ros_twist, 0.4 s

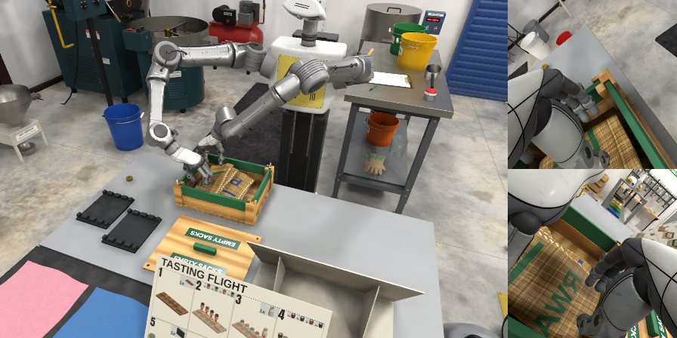R 618 -262 105, 0 16 -99, -2 99 16, 40, tips 14 25 133, 25 80 135, 7 82 135, -12 82 132. L 490 -264 104, 0 16 -99, -2 99 16, 50, tips 13 -18 134, 25 -84 135, 7 -83 135, -11 -84 131. Base. Camera 1509 256 918, -76 -25 -60, -33 94 2

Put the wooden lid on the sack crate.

right_twist: {linear: {x: 0.000, y: 0.007, z: 0.105}, angular: {x: -0.14, y: 0.00, z: -0.04}}
right_gripper: {position: 0.044}
right_thumb: {thumb_x: 0.000, thumb_y: -0.012, thumb_z: 0.003}
right_index: {index_x: 0.000, index_y: 0.003, index_z: 0.002}
right_middle: {middle_x: 0.000, middle_y: -0.003, middle_z: 0.001}
right_ring: {ring_x: 0.000, ring_y: 0.000, ring_z: 0.000}
left_twist: {linear: {x: -0.001, y: 0.016, z: 0.101}, angular: {x: -0.13, y: 0.00, z: 0.00}}
left_gripper: {position: 0.050}
left_thumb: {thumb_x: 0.000, thumb_y: 0.000, thumb_z: 0.000}
left_index: {index_x: 0.000, index_y: 0.000, index_z: 0.000}
left_middle: {middle_x: 0.000, middle_y: 0.000, middle_z: 0.000}
left_ring: {ring_x: 0.000, ring_y: 0.000, ring_z: 0.000}
cmd_vel: {linear: {x: 0.000, y: 0.000}, angular: {z: 0.000}}
